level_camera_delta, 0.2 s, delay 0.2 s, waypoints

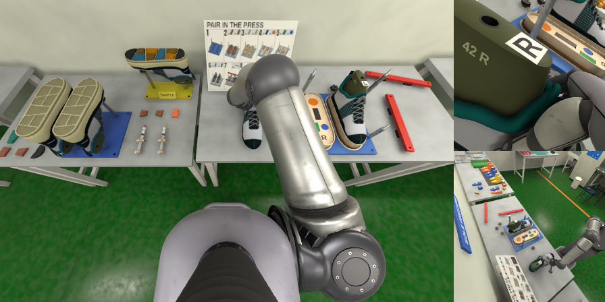R 131 577 480, 0 93 38, 100 0 -1, 69, tips 13 -1 106, 17 81 106, 3 81 105, -11 80 103. Base. Head 0 66. Camera 1441, 0 91 41, 100 0 0

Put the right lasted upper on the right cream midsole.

R500488500499500500484t501538498i500475500m500489500r500494501 B500500500 E505497
